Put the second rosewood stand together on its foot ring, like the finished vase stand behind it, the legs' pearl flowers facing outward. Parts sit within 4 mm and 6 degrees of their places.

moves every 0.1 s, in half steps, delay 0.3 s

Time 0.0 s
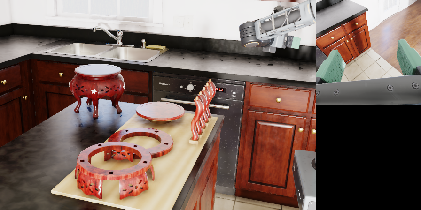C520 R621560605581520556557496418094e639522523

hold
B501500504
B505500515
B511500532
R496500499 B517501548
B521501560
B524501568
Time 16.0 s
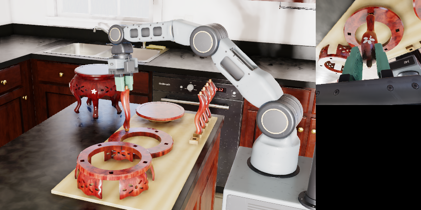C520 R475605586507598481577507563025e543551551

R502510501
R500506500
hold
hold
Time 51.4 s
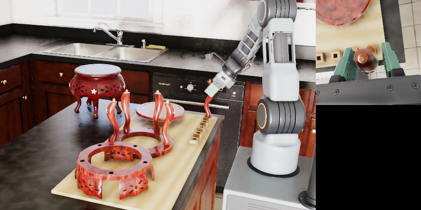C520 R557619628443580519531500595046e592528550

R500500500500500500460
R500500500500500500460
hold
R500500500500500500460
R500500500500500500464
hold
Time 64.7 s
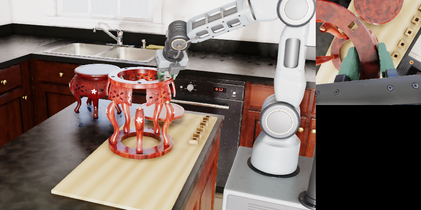C520 R512589575484580558595496531034e595522520

hold
hold
R500498497499500504500
hold
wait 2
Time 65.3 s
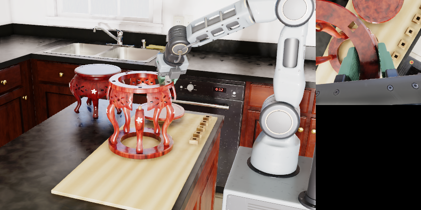C520 R512592575484580558595496531034e595522520

R501510498498500503500
R501524498
R503534500
R500536500
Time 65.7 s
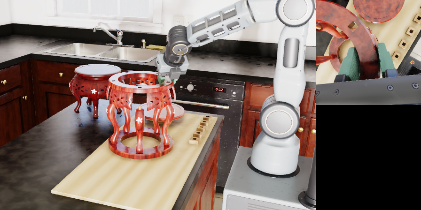C520 R512592574484580558595497531034e595522520

R500532500
R500526497
R501520498
R500516500
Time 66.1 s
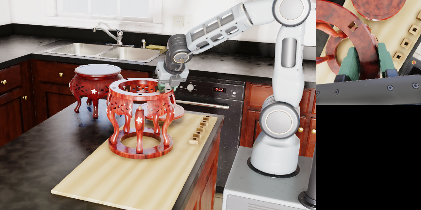C520 R512599574483580557595498531034e593522520

R500514500499500502500
R498512499
R500510497
R501508498
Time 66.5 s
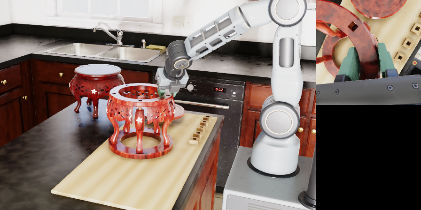C520 R512603574483580557595498531034e591522521

hold
hold
R500498500
hold
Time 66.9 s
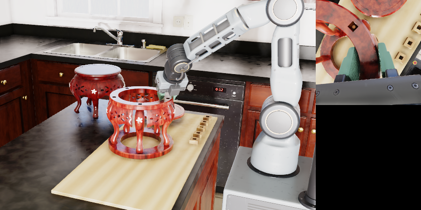C520 R512606574483580557595497531034e589522522

R500500500500500500521
hold
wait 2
R500500500
hold
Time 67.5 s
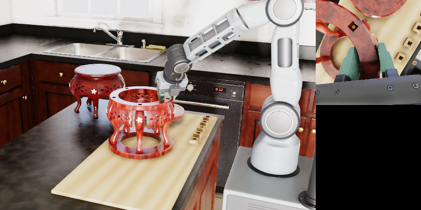C520 R512606574484580557595497531035e589522522

R500498500
R502484497
R503466492
R502450490
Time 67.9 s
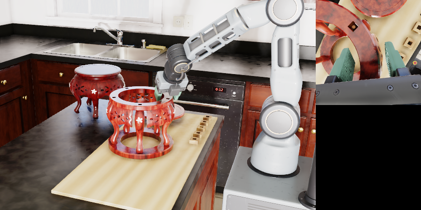C520 R512606574483580557595497531055e589522522

R504444491500500503522
R507456507502498514500
R512474528506498526500
R519492550507498532500
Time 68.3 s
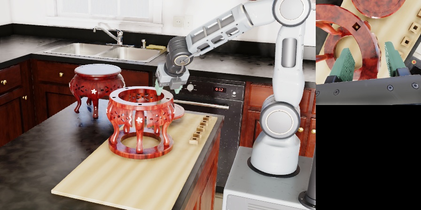C520 R512598573483580557595498531055e593522520

R522502559506498533500
R525510562503500534500
R525514562501500533500
R525516562498500530500
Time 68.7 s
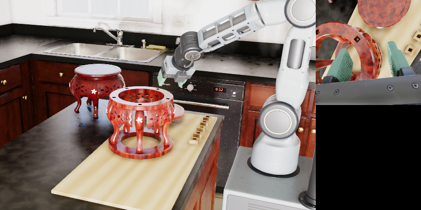C520 R515594579468574560594514533067e601522517

R526518560495498528500
R523516550493498524500
R519514545492498521500
R520518551488496524500
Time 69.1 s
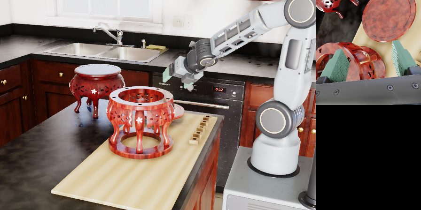C520 R521597592452565560588535533077e601523515

R525524562483496527500
R527528563478494528500
R526526560477490530500
R524526553475488529500
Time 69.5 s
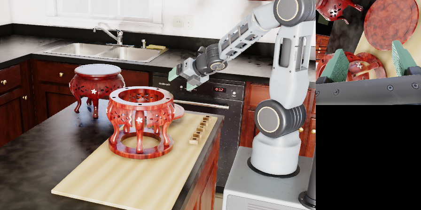C520 R525601602440560553579552532077e596522518

R520526551476488527500
R517524546476486524500
R517522541477486523500
R517522539478484521500
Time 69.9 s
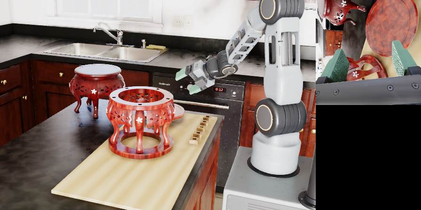C520 R530606614425554539564572526077e590523533

R516522536480484522500
R513522534481482521500
R511522532482480519500
R513522531482478519500
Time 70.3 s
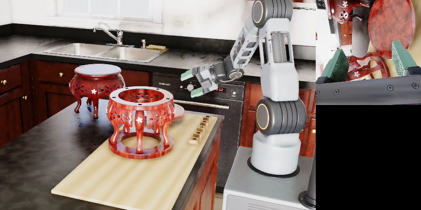C520 R534611623413545522549585519077e588529550

R513522531483478517500
R511524530484476516500
R509524526487474515500
R507526525488474514500
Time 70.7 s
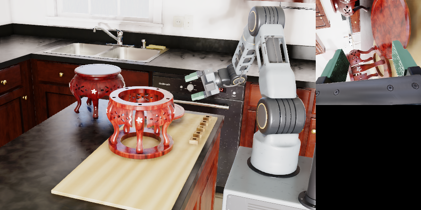C520 R537616630406534503534593512077e589538566

R504524522489474512500
R496526512489472509500
R491524506490474508500
R492516501495484504500
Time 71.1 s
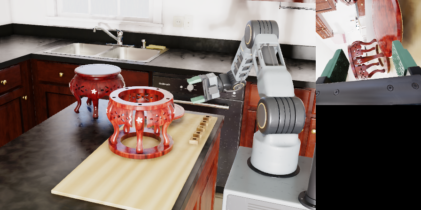C520 R539621635404523482522597508077e590551580

R497504500499494502500
hold
hold
R488522496
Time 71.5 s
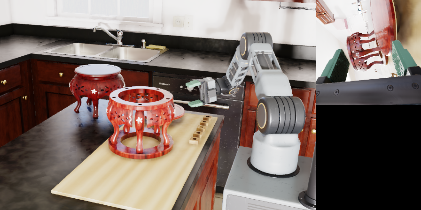C520 R537625636407518467517598506077e589562588

R475542490
R459546486
R451532483
R455518483
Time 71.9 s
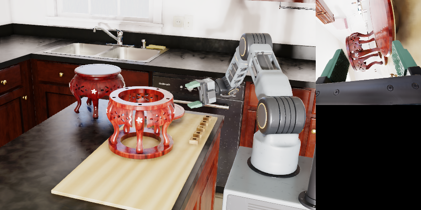C520 R536627636407518467517598506077e588563588

R466510486
R481504492
hold
hold
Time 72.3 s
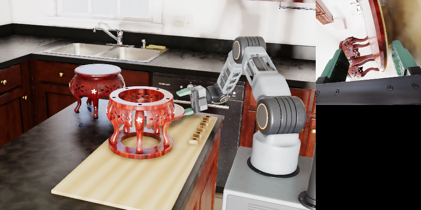C520 R527633633407518467517598506077e583566589

R502498501500500500460
R502498501500500500460
R500500500500500500460
hold
hold
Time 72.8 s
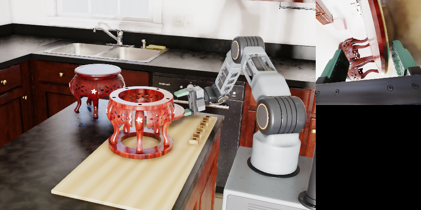C520 R525634632407518467517598506077e582566589

R500500500500500500460
R500500500500500500460
R500498500500500500460
R500498500500500500460
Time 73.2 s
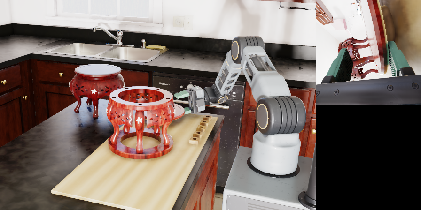C520 R525634632407518467517598506058e582566589

R500498500500500500464
hold
hold
hold
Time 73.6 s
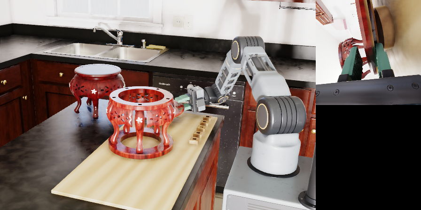C520 R525634632407518467517598506022e582566589

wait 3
R500486500
R500470500
R500446500
R502430497499500504500
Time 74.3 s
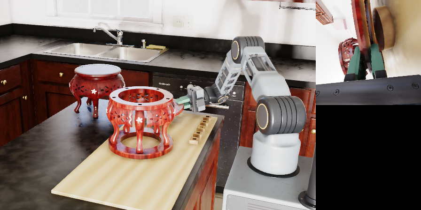C520 R525634632407518467517598506013e582566589

R514420490498506506500
R532418479498514506500
R551420462495520504500
R561424448493522503500
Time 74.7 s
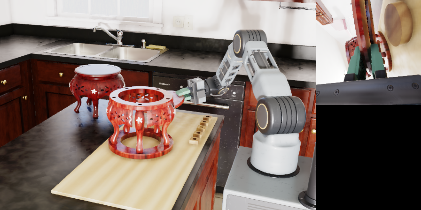C520 R526623632407519467518598506013e583559585

R565428438492526501500
R564432433493526503500
R560436425496526502500
R553438420499524502500
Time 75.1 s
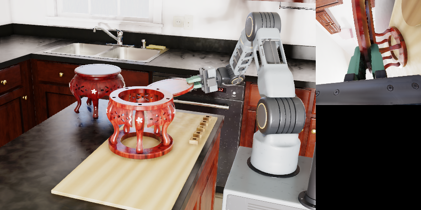C520 R536607623403518482518598501013e589543573

R539440413503522502500
R522444406508518503500
R494448401509508504500
R468456399512496504500
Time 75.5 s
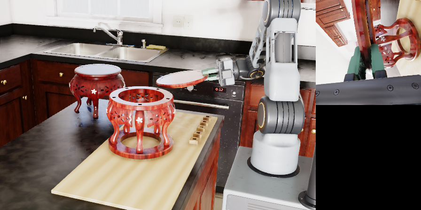C520 R548594608402519500519598495013e595528550

R439466409509482504500
R417476420507472505500
R401488436504466505500
R394496445502464504500
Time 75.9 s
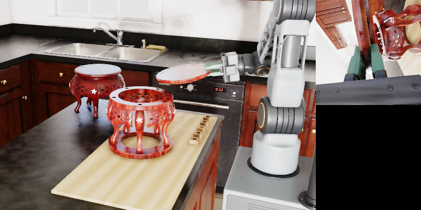C520 R545585588402519506519598501013e595522522

R393504457498464503500
R398510468496468502500
R414520479493476500500
R435524488493484500500
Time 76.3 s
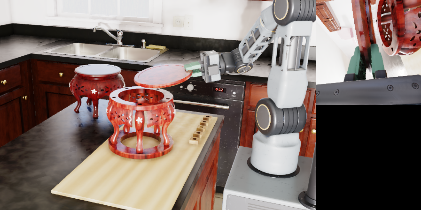C520 R525583575403518483517598508013e595522519

R465516495494492501500
R486506500
hold
hold
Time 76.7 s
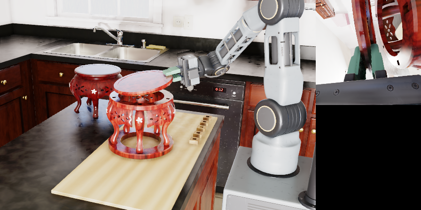C520 R509588570407519467518598506013e589523530

R499506502497500505500
R499514502
R499516502
R499514502499498504500
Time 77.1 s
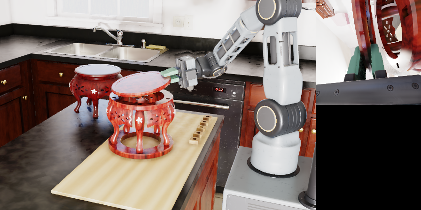C520 R508588571407519467518598506013e587523532

R500512500
R500512500500500500529
hold
hold
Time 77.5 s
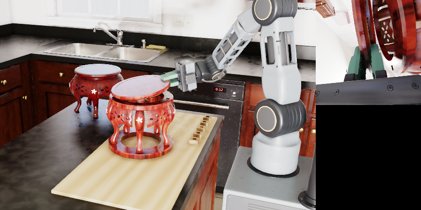C520 R508592571407517466516599506013e586524535

hold
hold
R500500500
R500500500501500498500
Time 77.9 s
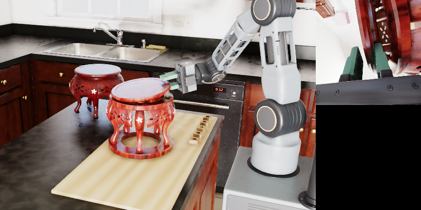C520 R508593571407518467517598505028e585524536

R498504499506500485500
R494508498511500471500
R494506498514500463500
R494504498515500462500
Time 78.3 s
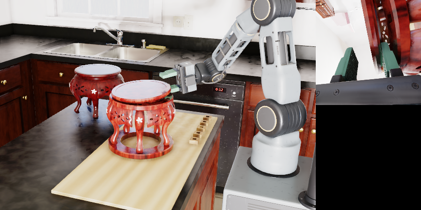C520 R508594571408519467518598506043e585524536

R497504498515500462500
R497504498514500463500
R497506498514500463500
R498506499512500465500
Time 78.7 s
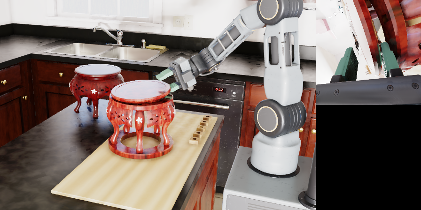C520 R507595571416545470543589515043e588523530

R502502501509500477500
R506500502504500491500
R509500504
R512500504
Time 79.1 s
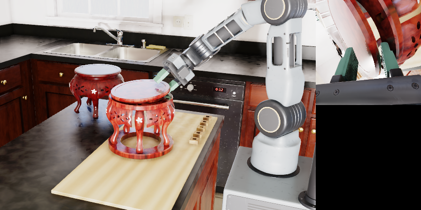C520 R507596570430567475563574522043e589523526

R512500504
R512500504
R511498505
R511498505
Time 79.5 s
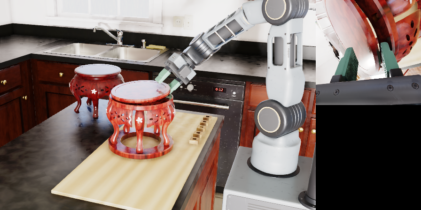C520 R509596571432569475565573523043e590522525

R512498504
R512500504
R508500503
hold
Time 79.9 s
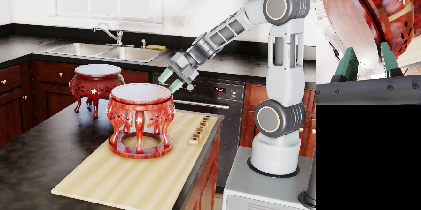C520 R511596572432569475565573523042e591522525

hold
R515492506
R531484512
R552470520
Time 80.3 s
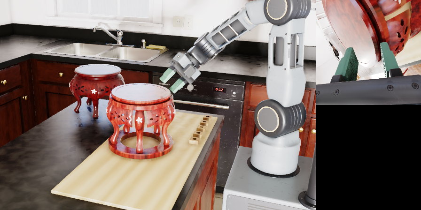C520 R512596572432569475565573523042e591522525

R564460523
R572450526
R570448525
R558456521
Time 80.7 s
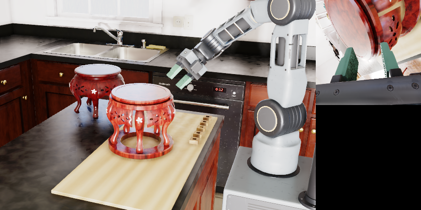C520 R520592575431568475565573523042e593522522

R540468516
R520482509
R508494503
hold
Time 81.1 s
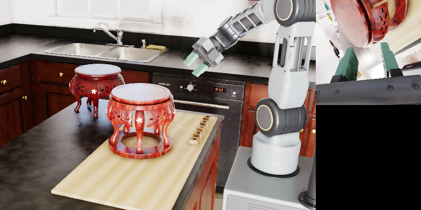C520 R533582580431568475565573523042e596522517

hold
hold
hold
hold
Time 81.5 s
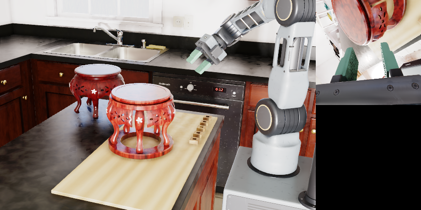C520 R535581580432569475565573523042e596522516

hold
hold
hold
hold
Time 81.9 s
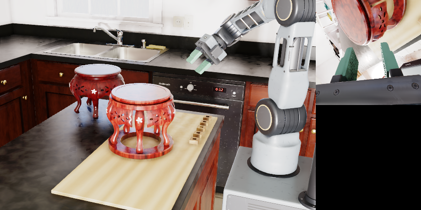C520 R535581580432569475565573523042e596522516

hold
hold
hold
hold
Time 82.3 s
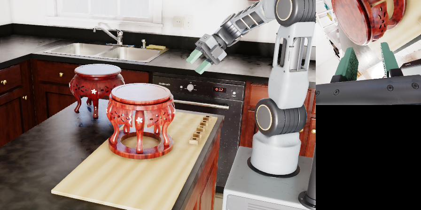C520 R535581580432569475565573523042e596522516

done
